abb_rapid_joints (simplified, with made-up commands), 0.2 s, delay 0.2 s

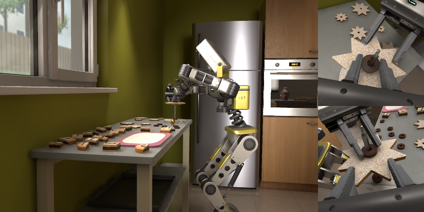R joints 90 89 -92 100 -25 84 -88, 345 -298 979, -7 90 -42, 100 8 0, 66. L joints 112 -6 -96 103 -117 47 68, 342 -245 991, 37 -67 -64, -88 -48 0, 34. Torso joints 321. Base. Camera 609 2106 1072, -6 -100 -5, -100 6 1
T_ROB_R: MoveAbsJ [90.2,89.2,-91.5,100.0,-25.3,83.9,-88.4], v10, fine, tool0;
T_ROB_R: g_MoveTo 66.4;
T_ROB_L: MoveAbsJ [111.8,-5.8,-96.3,103.4,-117.3,47.4,68.2], v10, fine, tool0;
T_ROB_L: g_MoveTo 33.5;
Set_torso [321.0];
Set_base [0.0,0.0,0.0];

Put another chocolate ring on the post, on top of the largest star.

T_ROB_R: MoveAbsJ [83.7,87.5,-97.5,98.2,-25.7,78.7,-99.7], v200, fine, tool0;
T_ROB_R: g_MoveTo 63.9;
T_ROB_L: MoveAbsJ [104.4,-7.6,-103.3,104.3,-130.8,46.0,76.0], v200, fine, tool0;
T_ROB_L: g_MoveTo 31.4;
Set_torso [321.9];
